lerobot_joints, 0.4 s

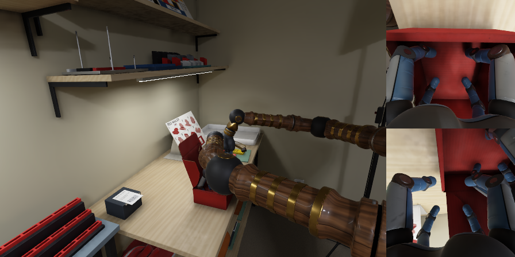R joints 50 83 -81 88 79 -74 -23, 856 -284 918, 37 21 -91, 43 82 37, 94, tips 0 -58 179, 57 0 179, 5 56 178, -57 0 179. L joints -3 89 -98 57 93 -83 -60, 769 -161 821, 0 0 -100, 50 86 0, 96, tips 0 58 178, 57 0 179, -1 -58 179, -57 0 179. Torso joints 193. Base. Camera 270 630 1439, 60 -75 -29, -79 -61 -4
{"right_j1.pos": 49.9, "right_j2.pos": 82.7, "right_j3.pos": -81.0, "right_j4.pos": 88.0, "right_j5.pos": 79.2, "right_j6.pos": -73.7, "right_j7.pos": -22.8, "right_grip.pos": 48, "right_thumb_x.pos": 0.0, "right_thumb_y.pos": -57.7, "right_thumb_z.pos": 178.8, "right_index_x.pos": 57.4, "right_index_y.pos": 0.1, "right_index_z.pos": 179.0, "right_middle_x.pos": 4.9, "right_middle_y.pos": 55.8, "right_middle_z.pos": 177.5, "right_ring_x.pos": -57.1, "right_ring_y.pos": 0.4, "right_ring_z.pos": 179.1, "left_j1.pos": -3.1, "left_j2.pos": 88.6, "left_j3.pos": -97.5, "left_j4.pos": 56.8, "left_j5.pos": 93.1, "left_j6.pos": -82.7, "left_j7.pos": -60.5, "left_grip.pos": 49, "left_thumb_x.pos": 0.0, "left_thumb_y.pos": 57.6, "left_thumb_z.pos": 178.4, "left_index_x.pos": 57.4, "left_index_y.pos": 0.2, "left_index_z.pos": 178.6, "left_middle_x.pos": -0.7, "left_middle_y.pos": -58.4, "left_middle_z.pos": 178.7, "left_ring_x.pos": -57.2, "left_ring_y.pos": -0.2, "left_ring_z.pos": 178.5, "t1.pos": 193.3, "forward.pos": 0.0, "left.pos": 0.0, "turn_left.pos": 0.0}

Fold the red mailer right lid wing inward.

{"right_j1.pos": 53.7, "right_j2.pos": 83.3, "right_j3.pos": -81.4, "right_j4.pos": 93.0, "right_j5.pos": 80.2, "right_j6.pos": -74.0, "right_j7.pos": -21.2, "right_grip.pos": 51, "right_thumb_x.pos": 0.0, "right_thumb_y.pos": -58.0, "right_thumb_z.pos": 178.4, "right_index_x.pos": 57.7, "right_index_y.pos": 0.1, "right_index_z.pos": 179.0, "right_middle_x.pos": -1.8, "right_middle_y.pos": 61.6, "right_middle_z.pos": 179.9, "right_ring_x.pos": -56.7, "right_ring_y.pos": 0.4, "right_ring_z.pos": 178.8, "left_j1.pos": -3.2, "left_j2.pos": 88.2, "left_j3.pos": -97.8, "left_j4.pos": 56.9, "left_j5.pos": 92.7, "left_j6.pos": -82.1, "left_j7.pos": -60.2, "left_grip.pos": 49, "left_thumb_x.pos": 0.0, "left_thumb_y.pos": 57.6, "left_thumb_z.pos": 178.4, "left_index_x.pos": 60.4, "left_index_y.pos": -2.0, "left_index_z.pos": 180.0, "left_middle_x.pos": 0.5, "left_middle_y.pos": -57.6, "left_middle_z.pos": 178.8, "left_ring_x.pos": -62.9, "left_ring_y.pos": 0.4, "left_ring_z.pos": 179.7, "t1.pos": 192.5, "forward.pos": 0.1, "left.pos": -0.1, "turn_left.pos": 0.0}
